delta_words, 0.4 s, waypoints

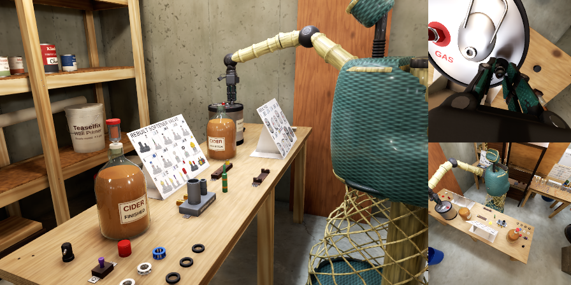R 102 286 2040, 1 100 0, 22 0 98, 24. Base. Camera 564, -1 27 96, 100 4 0

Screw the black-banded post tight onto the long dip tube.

R down 1 away 1 tipnear 1 ccw 49
